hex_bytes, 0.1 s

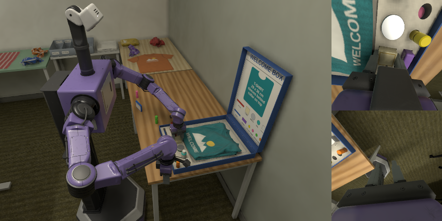R 2 854 631, 0 100 0, -10 0 -99, 30. L 74 1014 1050, 0 100 0, -97 0 -24, 46. Base. Camera 1056, 0 59 80, 100 0 0

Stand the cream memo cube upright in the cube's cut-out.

800800800800800800AEE8007FE8068008008005B0800800800
